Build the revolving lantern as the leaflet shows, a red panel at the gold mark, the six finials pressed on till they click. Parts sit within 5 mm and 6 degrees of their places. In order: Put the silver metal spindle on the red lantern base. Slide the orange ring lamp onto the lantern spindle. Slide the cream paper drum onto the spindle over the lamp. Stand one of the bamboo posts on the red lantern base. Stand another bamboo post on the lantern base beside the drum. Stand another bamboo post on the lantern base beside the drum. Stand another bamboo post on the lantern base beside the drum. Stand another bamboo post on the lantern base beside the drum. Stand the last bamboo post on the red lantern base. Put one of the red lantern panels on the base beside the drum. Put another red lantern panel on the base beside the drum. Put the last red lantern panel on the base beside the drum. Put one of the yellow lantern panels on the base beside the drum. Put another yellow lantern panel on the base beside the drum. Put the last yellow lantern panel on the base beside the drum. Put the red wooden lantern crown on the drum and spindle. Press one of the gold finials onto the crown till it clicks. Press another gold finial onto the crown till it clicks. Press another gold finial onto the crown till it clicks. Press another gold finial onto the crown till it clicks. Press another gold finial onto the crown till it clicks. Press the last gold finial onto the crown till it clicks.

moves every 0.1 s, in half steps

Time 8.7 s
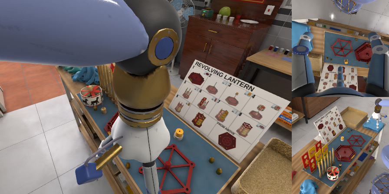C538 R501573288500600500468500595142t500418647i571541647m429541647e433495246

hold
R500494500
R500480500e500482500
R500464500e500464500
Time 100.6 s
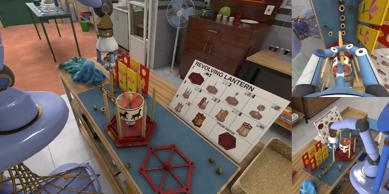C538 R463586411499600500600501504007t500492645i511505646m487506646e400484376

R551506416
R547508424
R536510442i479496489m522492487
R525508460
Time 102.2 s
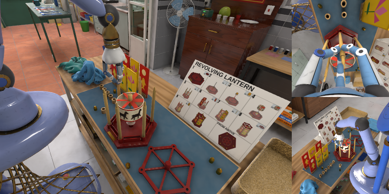C538 R473590394504600497600496504007t500492645i512504646m489507645e404484375

R500500500t499505497i479496489m521495488
Rt499505497m520495490
Rt499505497i478498488
Rt499505498
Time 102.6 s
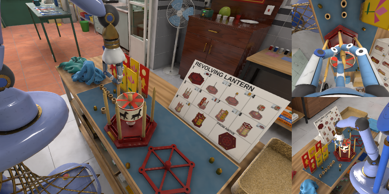C538 R473590394504600497600496504006t500493645i512504646m489507645e404484375

Rt499504498m520494489
Rt499504498i478498489
R500498500t499502499i480499491m518496491
R500494500t499501499i481499491m517496491
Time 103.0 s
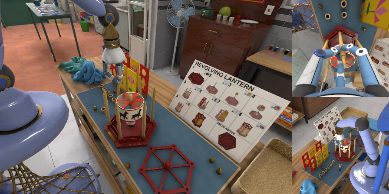C538 R473590394504600497600496504007t500493645i512504647m489507646e404484374

R500490500t499501499i480499490m518495490
R498490501502500499500t499502499i479498489m519495489
R494496500507500496500t499502499
R492502501509500495500m518495490
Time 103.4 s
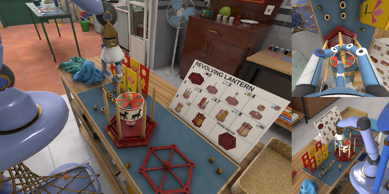C538 R472588394506600500600494504007t500492645i512504646m489507645e403483372

R496506499505500496500i480499490m518496491
R500510500
R500512500i479498489
R500512500m519495490
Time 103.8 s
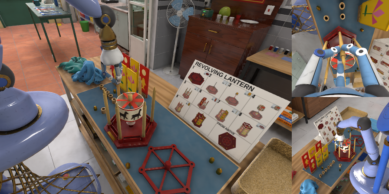C538 R472590394507600501600493503007t500492645i512504646m489507646e402483371

R500510500
R500510500
R500510500
R500512500
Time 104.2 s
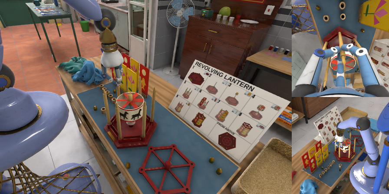C538 R472593394507600501600493504007t500492645i512504646m489507646e403484373

R500512500
R500510500
R500510500
R500512500t500501500
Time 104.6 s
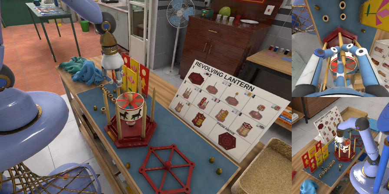C538 R472595394507600501600493503007t500492645i512504646m489507646e404484374

R500508500
R500504500
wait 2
Ri484498492m514496493
Rt500501500i494500498m505499498
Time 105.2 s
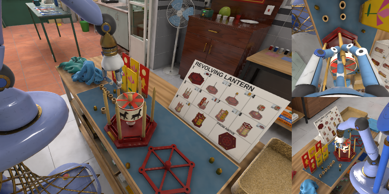C538 R472596394507600501600493504007t500492646i512504646m489507646e405485375

Rt500499500i501500500m500501500
Rt500498500i501501500m499501500
Rt500497500i501501500m499501500
Rt500497500i501502500m498501500
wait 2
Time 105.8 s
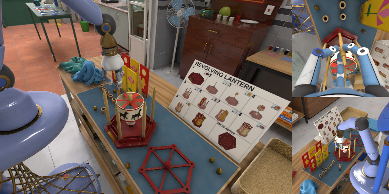C538 R472596394507600501600493504014t500488646i515506647m486508646e405485375

R500498500t500496500i502501500m498501500
R500488500t500492500i503503499m496503500
R500476500t500492501i503503500m497502501
R500458500
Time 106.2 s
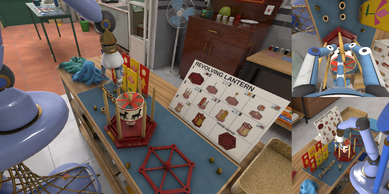C538 R472593395507600501600493504024t500481646i518509646m482511646e404484373

R500442500500498500500i501502500
R505440509500492500500t500499500
R513450521498484501500t500499500
R529470545497478503500
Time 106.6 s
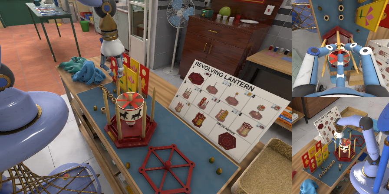C538 R474581398507600501599493512026t500479646i518510646m482511647e401482369

R544486566497474503500
R556502576497472503500
R557512580499472504500
R557518580499472504500
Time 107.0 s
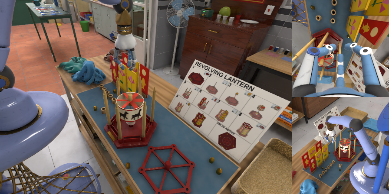C538 R485582414503600500595497532026t500479646i518510646m482511647e410489383

R559518580499472504500
R559518580501472502500
R559520580501474502500
R557520578503474501500
